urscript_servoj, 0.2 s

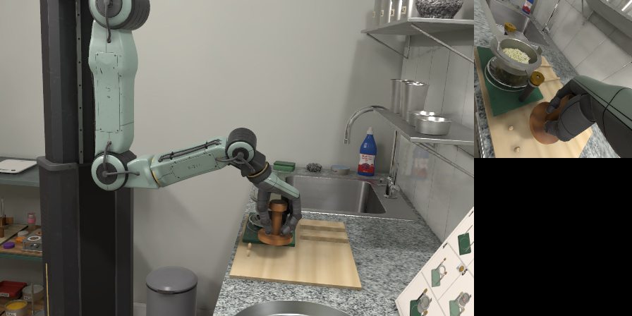R joints -37 -7 119 23 -82 -38, 339 318 1003, 1 1 -100, 21 98 1, 17, tips 18 37 148, 28 71 150, 5 74 150, -16 67 146. Torso joints 833. Base. Camera 1224 -585 1466, -74 63 -22, 64 77 5
servoj([-0.6525, -0.1282, 2.0825, 0.4088, -1.4365, -0.6555])
rq_move(218)
set_thumb([0.018, 0.037, 0.148])
set_index([0.028, 0.071, 0.150])
set_middle([0.005, 0.074, 0.150])
set_ring([-0.016, 0.067, 0.146])
set_torso([0.833])
set_base([0.000, 0.000, 0.0000])

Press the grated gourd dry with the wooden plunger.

servoj([-0.6583, -0.1508, 2.0101, 0.4091, -1.3416, -0.6922])
rq_move(250)
set_thumb([0.019, 0.050, 0.145])
set_index([0.027, 0.063, 0.147])
set_middle([0.005, 0.068, 0.148])
